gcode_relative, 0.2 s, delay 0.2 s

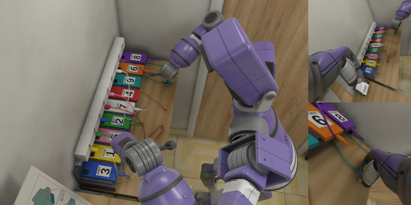R 366 -388 867, 0 6 -100, 8 -99 -6, 0, tips 17 39 106, 19 54 108, 6 44 66, -10 42 59. L 391 233 1265, 0 0 -100, -71 70 0, 5, tips 17 -32 106, 18 -62 108, 6 -43 74, -10 -41 66. Base. Camera 256 595 2078, 10 -57 -82, -98 -17 0

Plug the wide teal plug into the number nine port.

T1 G91 G1 X-0.4 Y0.5 Z-3.1
